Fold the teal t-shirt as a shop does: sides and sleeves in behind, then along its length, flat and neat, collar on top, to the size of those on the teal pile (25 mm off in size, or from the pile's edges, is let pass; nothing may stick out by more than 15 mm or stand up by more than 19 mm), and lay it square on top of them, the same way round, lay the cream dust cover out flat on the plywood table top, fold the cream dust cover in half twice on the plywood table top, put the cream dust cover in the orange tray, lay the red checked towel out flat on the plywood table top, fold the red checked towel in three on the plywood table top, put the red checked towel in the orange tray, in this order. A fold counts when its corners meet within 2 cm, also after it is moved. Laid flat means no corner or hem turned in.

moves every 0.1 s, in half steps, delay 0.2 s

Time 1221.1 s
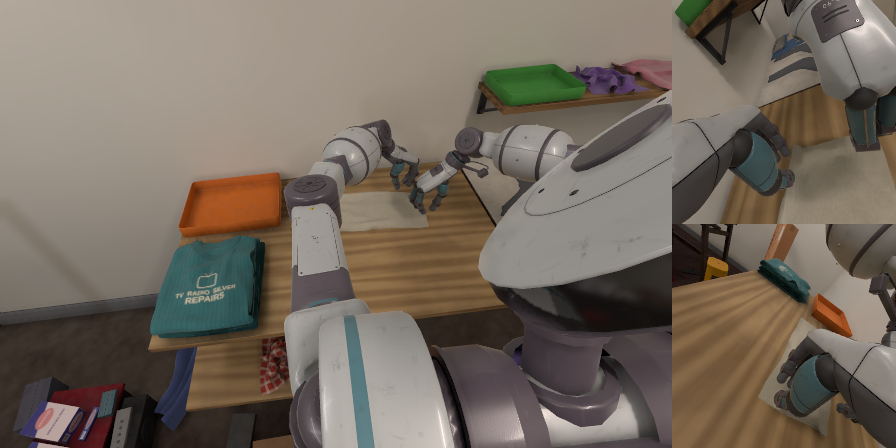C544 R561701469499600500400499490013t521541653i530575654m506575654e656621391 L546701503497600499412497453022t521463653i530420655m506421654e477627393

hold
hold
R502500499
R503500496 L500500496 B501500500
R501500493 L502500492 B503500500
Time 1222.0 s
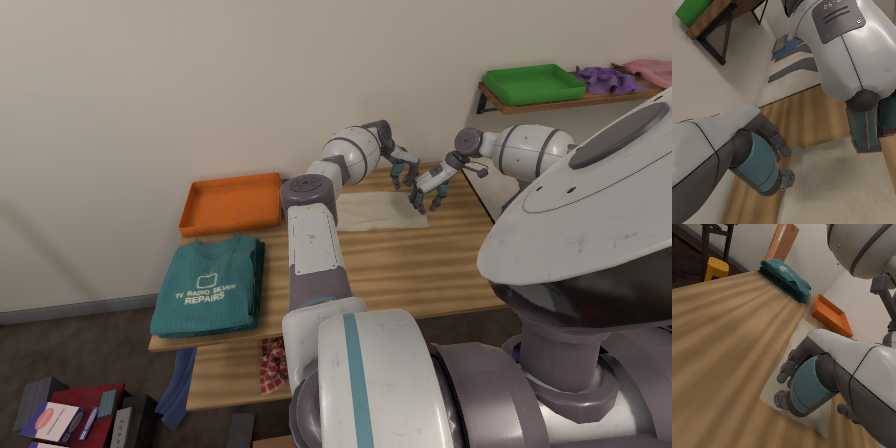C544 R561701469500600500400500490013t521541653i530575654m506575654e657621392 L546701502497600499412497453022t521463653i530420655m506421654e474626395

R506500478 L505500476 B511500501
R503500473e518490492 L506500474 B512500501
R506502474 L504500475500502500500 B513500501
R505500472 L507502471 B514500501
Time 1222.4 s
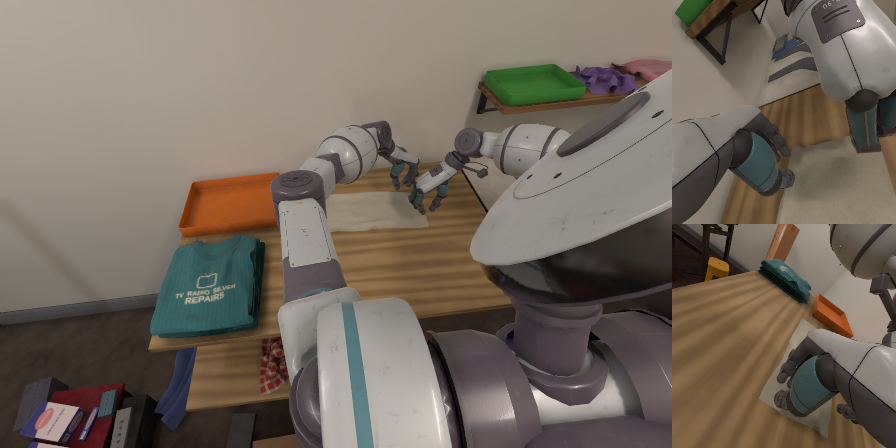C544 R561701469500600500401500490013t521541653i530575654m506575654e660620394 L546700502497600499412497453022t521463653i530420655m506421654e468625398

R507500468 L507500468 B516500501
R506500467500502500500 L508500466 B516500502
R508502466 L508502466 B517501502
R505500465 L505502465e470490492 B517501502
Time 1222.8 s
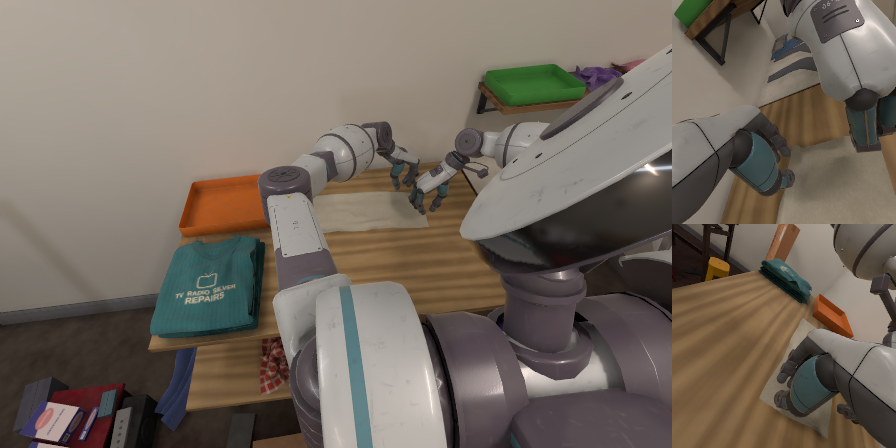C544 R561701469500600500400500490013t521541653i530575654m506575654e664619398 L546701502497600499412497453022t521463653i530420655m506421654e460625402

R506498462 L507500464e473488492 B518500501
R506498462 L507500464499502498500e473490492 B518500502
R509502463 L509500463 B518500502
R508502466e522492486 L508500466 B517500502
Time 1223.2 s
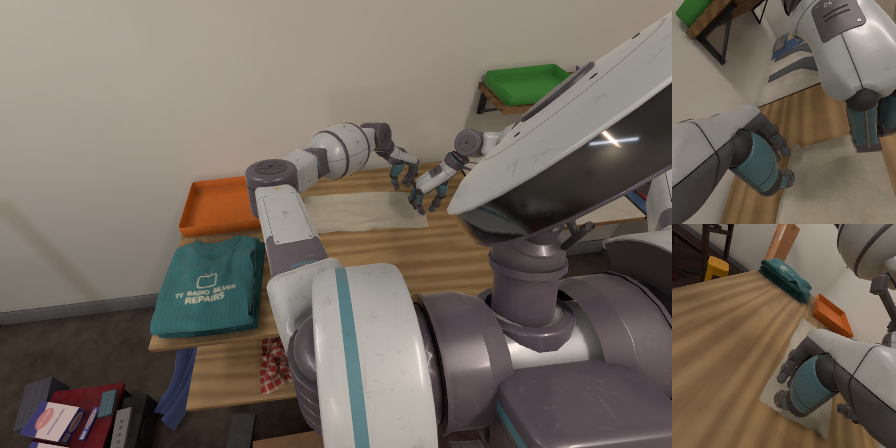C544 R561701468500600501400500490013t521541653i530575654m506575654e668618402 L546701502497600499412497453022t521463653i530420655m506421654e453623407

R505500465 L506498467 B517500501
R507498464 L509500463 B517500501
R507500464498502501500 L507500464 B517500502
R507500468 L507500468 B516500502
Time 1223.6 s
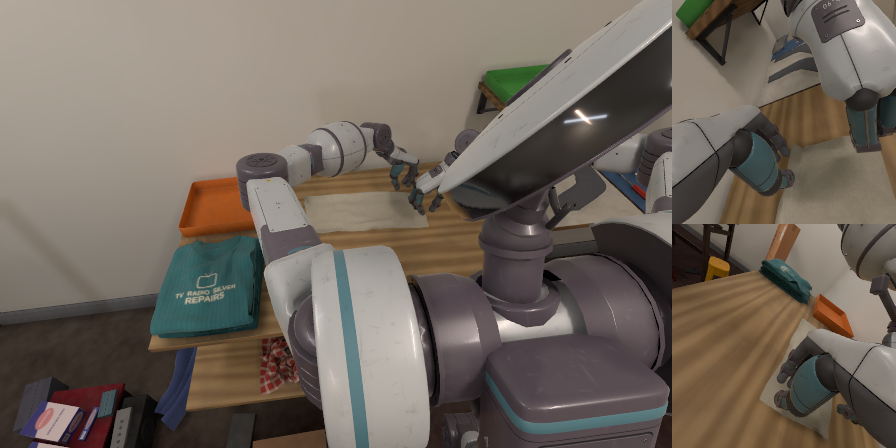C544 R561701468500600501401500490013t521541653i530575654m506575654e672617406 L546701502498600499412498453022t521463653i530420655m506421654e447621412

R506500469 L507500471 B515500502
R504500470 L507500471 B513500501
R503500473e513492490 L504500475 B512500501
R505500476 L505500476 B511501501
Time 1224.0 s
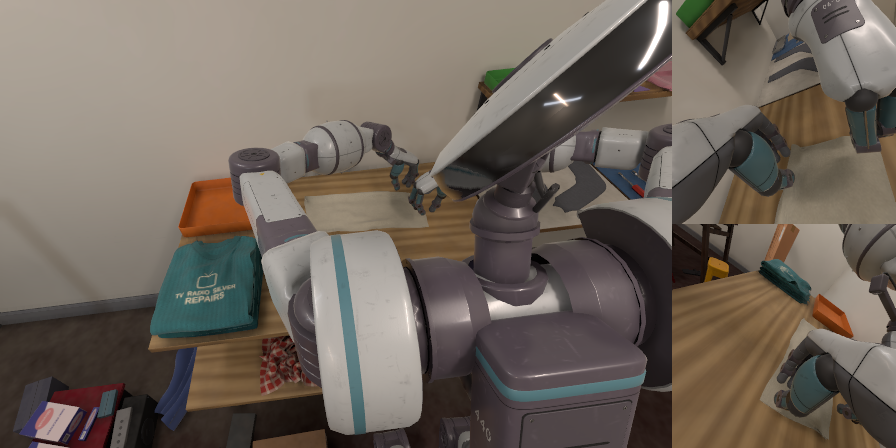C544 R561701468500600500400500490013t521541653i530575654m506575654e674617410 L545701502498600499412497453022t521463653i530420655m506421654e442621416

R504498479 L506500478e492490498 B510501501
R504500482 L504500482500502500500 B509500501
R502500487 L504498486 B507500501
R503500489 L503500489 B506500500
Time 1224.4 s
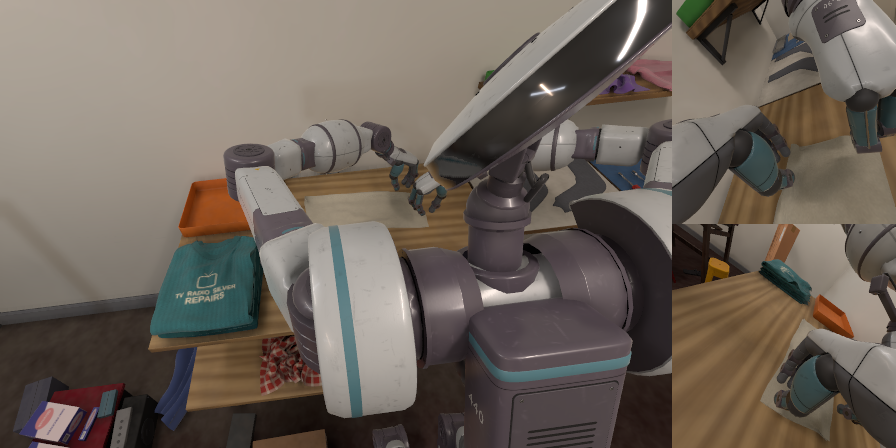C544 R560701468500600500401500490013t521541653i530575654m506575654e676616413 L545701501498600499412498453022t521463653i530420655m506421654e440619419

R502500492 L502500492
R502498495 B502500500
hold
hold
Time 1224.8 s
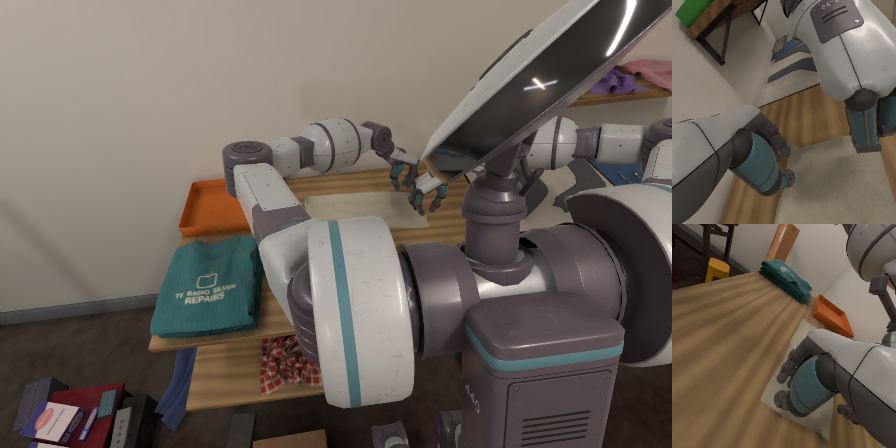C544 R561701468500600500401500490013t521541653i530575654m506575654e676616413 L546701501498600499412498453022t521463653i530420655m506421654e439619421

hold
R498502501t500498500i500502500m500501500 L503500501500504500500t500502500i500499500m500498500
R497502502t500495500i500505500m500505500 L506502499500508500500t500505500i500495500m500495500
R493504504t500492500i500509500m500508500 L510504497499514498500t500509500i500492500m500492500
R489508504t500490500i500511500m500510500 L513506495501520497500i500493500m500493500
